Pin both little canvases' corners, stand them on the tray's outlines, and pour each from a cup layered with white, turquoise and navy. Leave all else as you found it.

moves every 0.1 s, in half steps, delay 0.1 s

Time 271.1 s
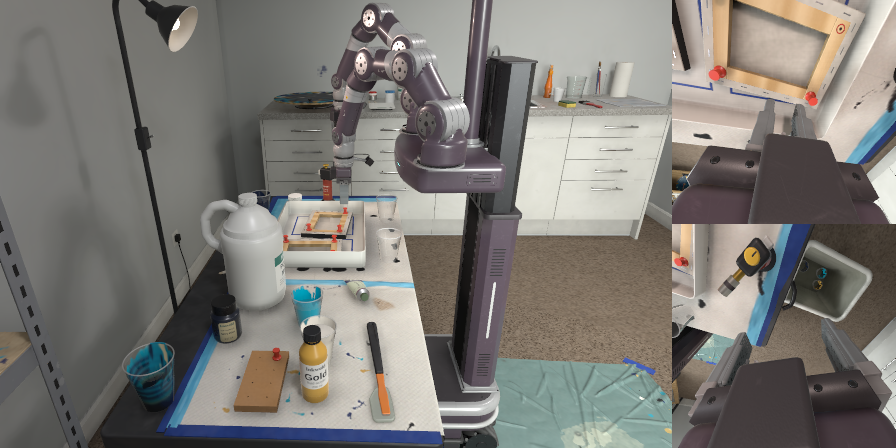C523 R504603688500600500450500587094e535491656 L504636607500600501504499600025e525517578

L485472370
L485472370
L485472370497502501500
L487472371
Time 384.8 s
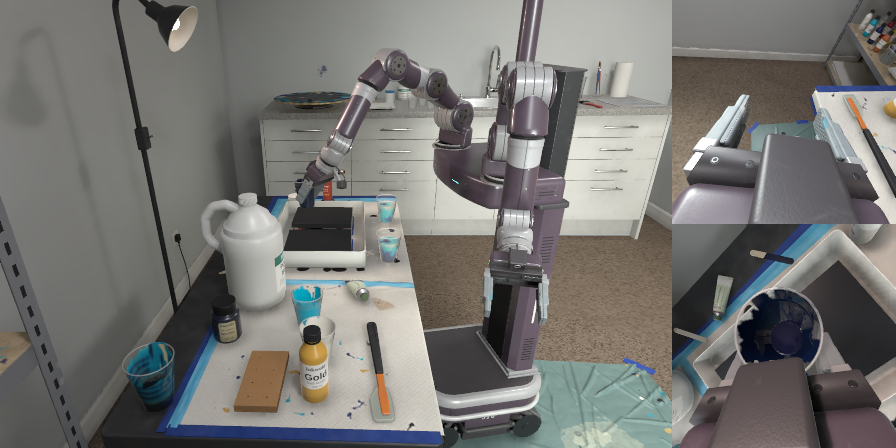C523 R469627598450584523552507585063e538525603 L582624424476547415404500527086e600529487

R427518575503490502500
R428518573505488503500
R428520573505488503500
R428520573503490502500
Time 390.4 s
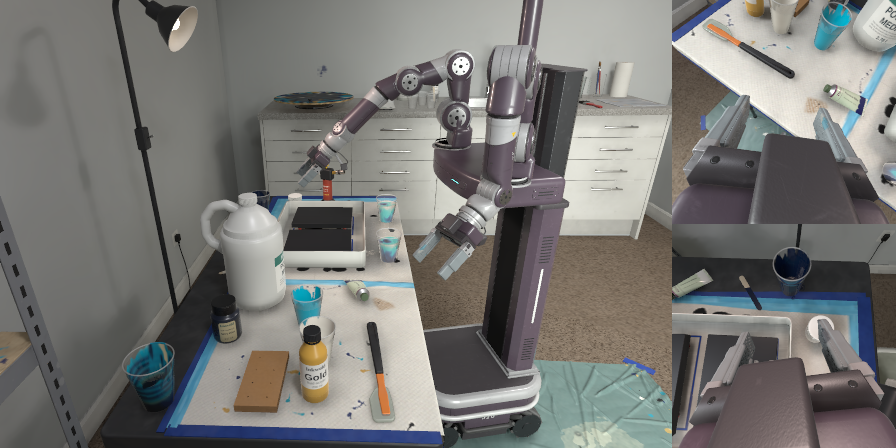C523 R466624636431573498484488598086e561539634 L551626478432566469459501591086e593519499

R540498496502482504500e519472507 L488504539502518497500
R565490497505470510500e534456513 L481504570504530493500
R587484499508462514500 L479506597503540490500
R599486499508458514500 L482506608502544489500
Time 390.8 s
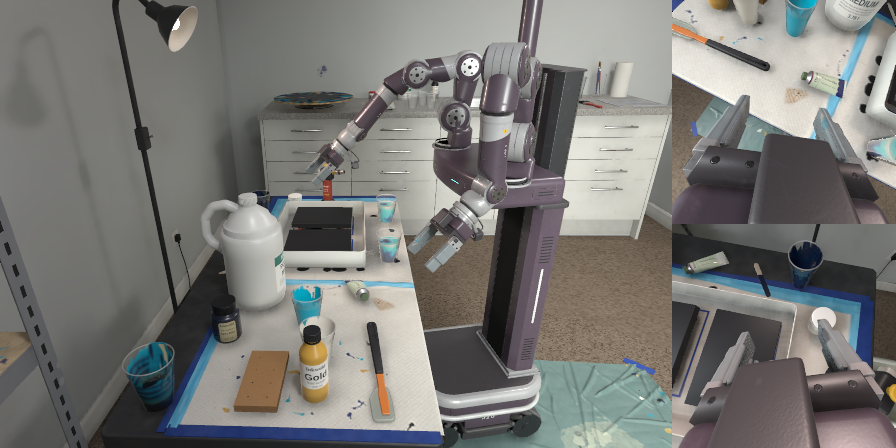C523 R480621635428568486466483592086e569532636 L547627493430570485480501598086e589517503

R604492495504456512500 L485506610503546488500
R606496491502454508500 L489506610501546487500
R607502490501454503500 L494506611500546488500
R609508489497454498500 L496504612499546490500
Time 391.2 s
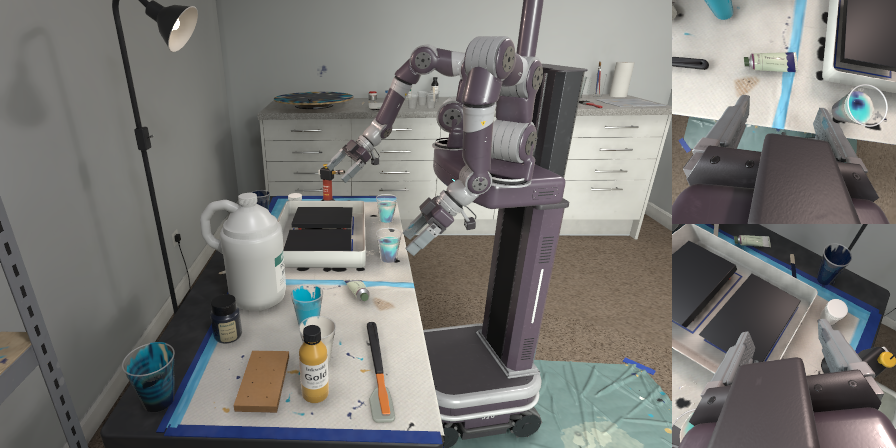C523 R503619634432564464439477576086e574522642 L545628517436577508514501599086e583514512

R612516488495452492500 L498504611499546490500
R614524489498454485500 L499506609497546489500
R613532491499454478500e490488540 L498506599496542491500e487494537
R611538494502456473500e486494527 L501504573499530495500e488492544
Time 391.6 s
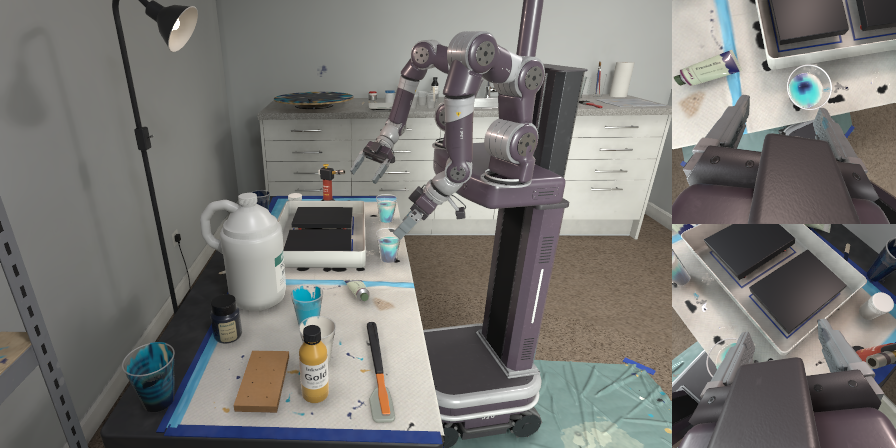C523 R528623632454568443415485551086e575520650 L544628540448582526546501589086e577512525

R600538497503462472500 L500502547499518495500
R576532497503470476500 L499502521
R549524499503480483500
R524514498503490490500
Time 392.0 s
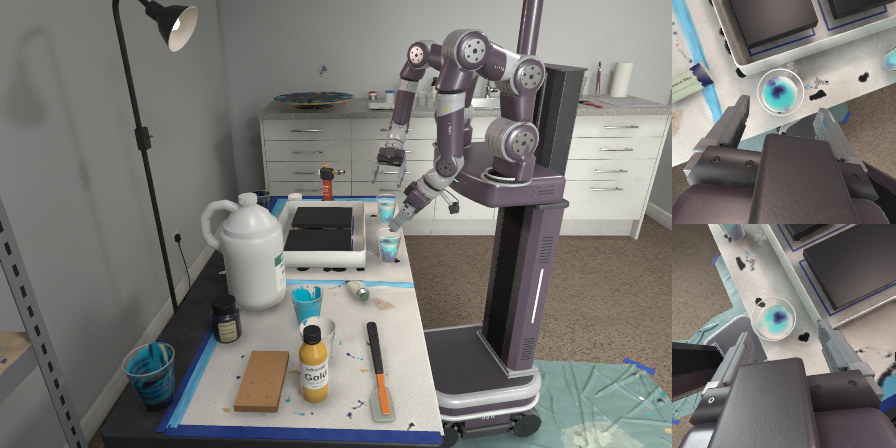C523 R543628631476574437405497532086e573520653 L544628546453583529553501585086e576511529

hold
R503502499
R502502501
hold
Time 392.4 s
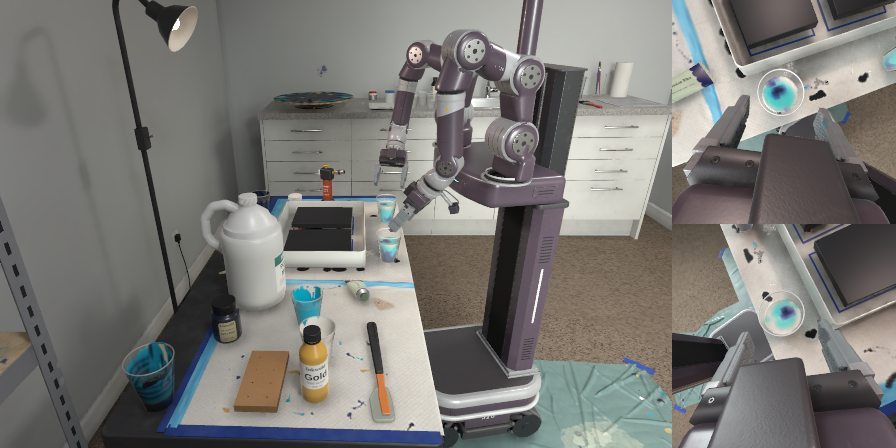C523 R545629631480575437405500530086e573520654 L544628546453583529553500585086e576512529

R505504503502498497500
R513508506502498492500
R523512509506498487500
R535518516511496481500
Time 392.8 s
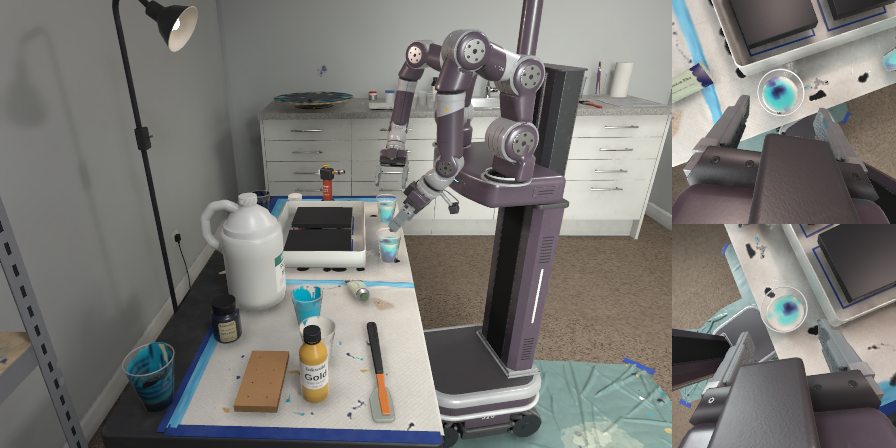C523 R547630632484577438404503529086e572520654 L544628546453583529553500585086e576512529

R544520524516496477500
R548522533522496476500
R549524546527496474500
R549524558533496473500
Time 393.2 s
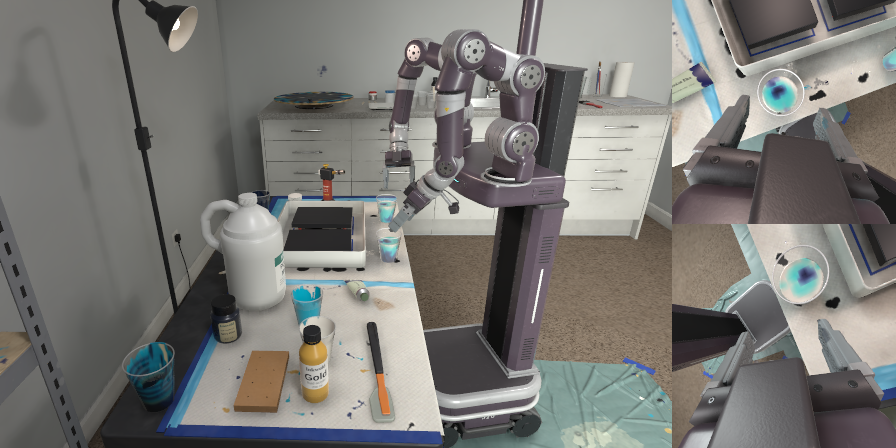C523 R557634639499586449405515527086e571519655 L544628546452583529553500585086e576512529

R542522570538498476500e497490498
R529518580543498484500
R513514587546498493500
R497508587546500502500
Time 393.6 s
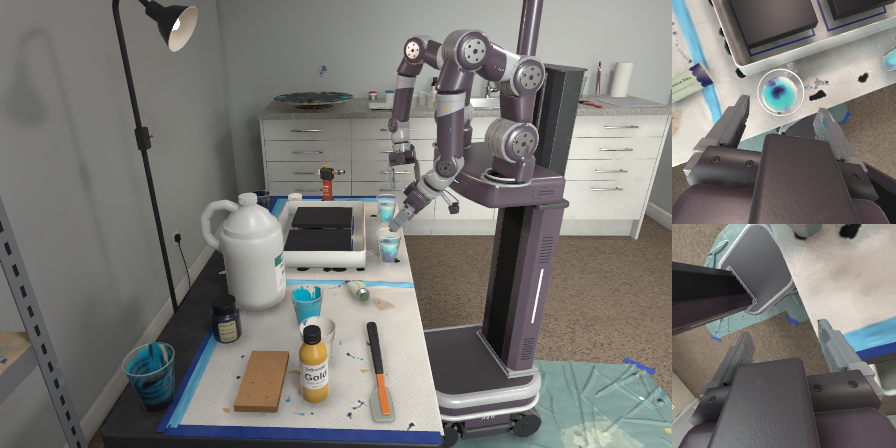C523 R564638655513596476407520531086e571517656 L544628546452583529553500585086e576512529

R475502583545500511500e499486495 Le503498502
R455496571539500521500
R438490552528498531500
R428484531516498535500
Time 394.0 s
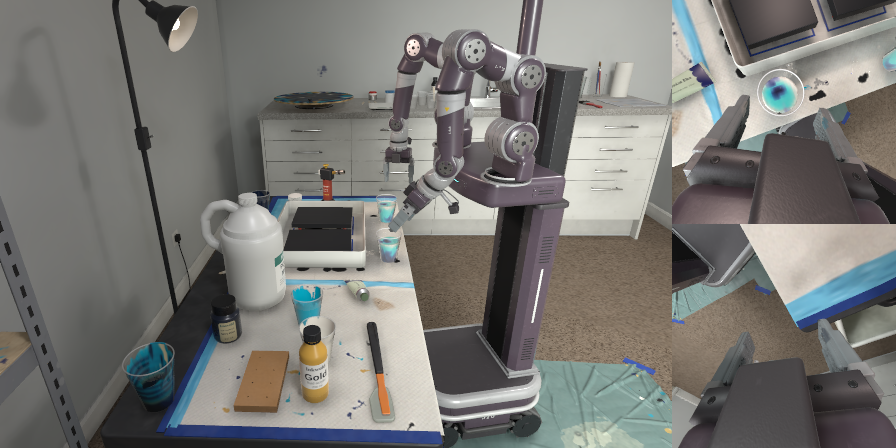C523 R557638671501600505406500535086e571515656 L544628546453583529553500585086e576512529

R424480506505496538500e488480509
R426480483493496538500e506488494 Le498500499
R428472452479494539500e509486494 Le497498501
R448472431469492528500
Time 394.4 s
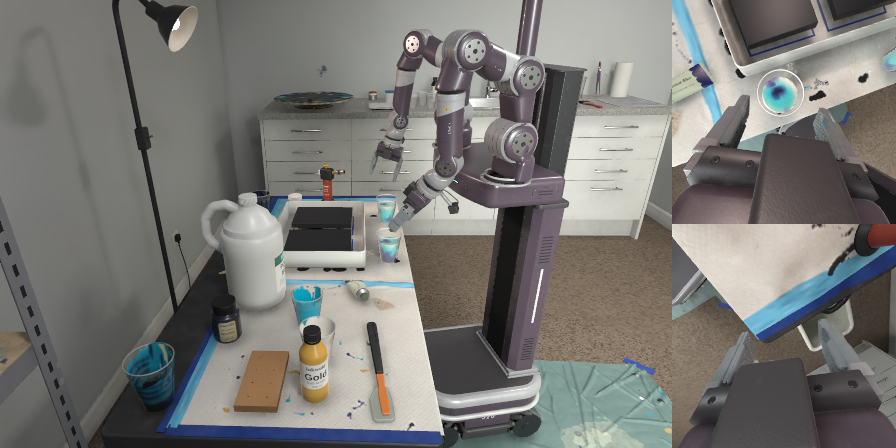C523 R541634671474596505409474533086e570512656 L544628546453583529553500585086e576512529

R467476424464490521500e501488503
R485478421461490511500e511494493 Le500500500
R506476417458490503500e507496497
R517476421461490495500e500492504 Le497498501
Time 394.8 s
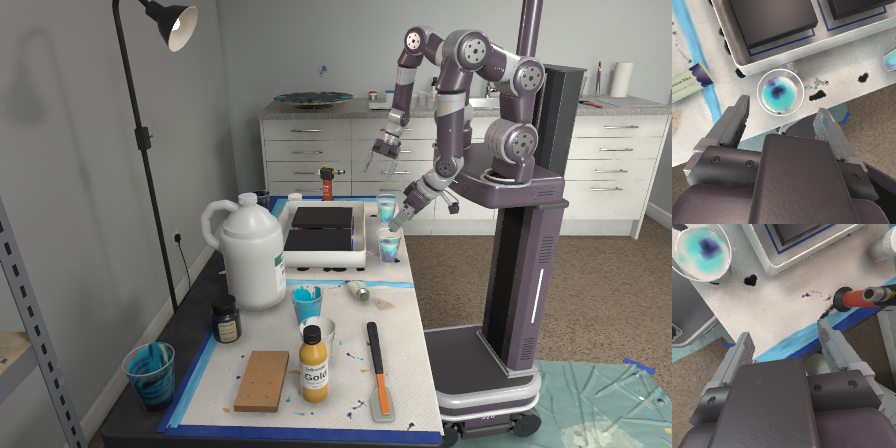C523 R536628654464590478410472534086e571509655 L544628546453583529553500585086e576512529

R528480430464490490500e498494503 Le503500502
R533482441468490488500
R536484452472492485500e501498503
R533488461479492485500e504500498 Le498498499
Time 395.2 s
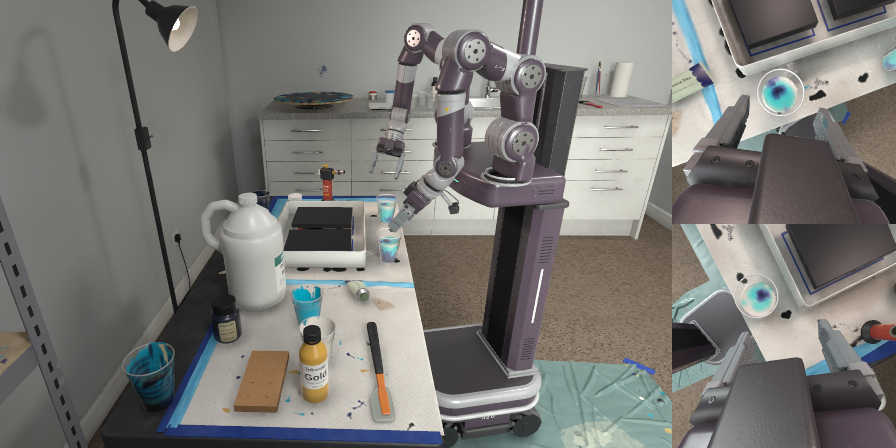C523 R542623640473584453406488533086e571507656 L544628546452583529553500585086e576512529

R526490472484494488500
R518492483489496491500
R510498492
hold
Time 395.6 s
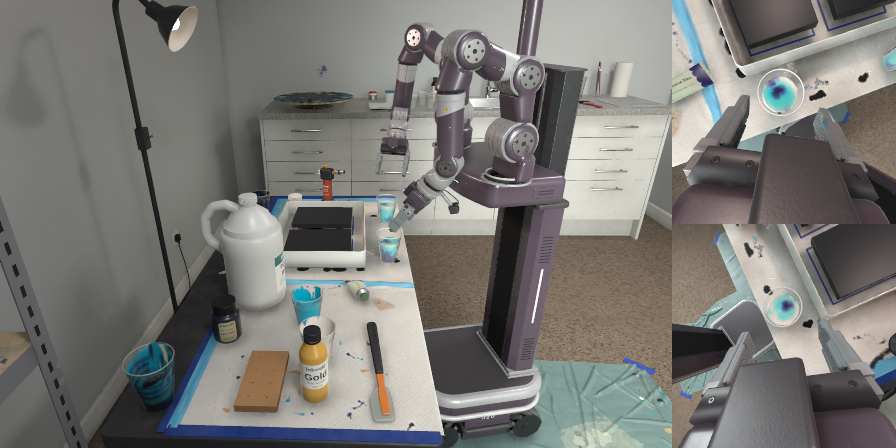C523 R547620635482581444405500530086e571507656 L544628546453583529553500585086e576512529

hold
hold
hold
hold
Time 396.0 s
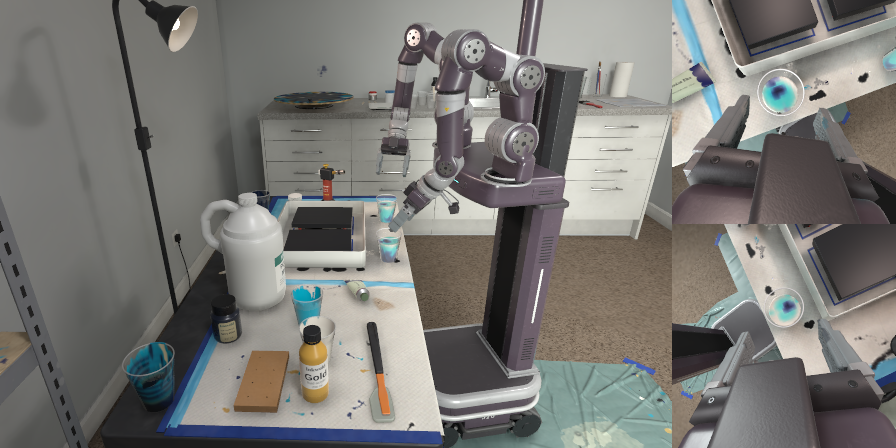C523 R547620635482581444405500530086e571507656 L544628546453583529553500585086e576512529

R501504498
hold
R500502500
hold
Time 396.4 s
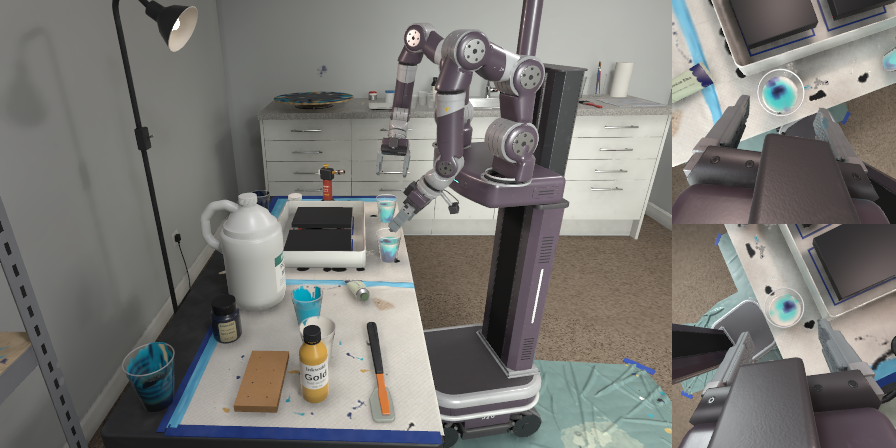C523 R547621634482581444405500530086e571507656 L544628546452583529553500585086e576512529

hold
R499520495497500501500 L499516502501502503500
R497540486495498501500 L495534501502502504500
R494560480489500503500 L489548503502500504500
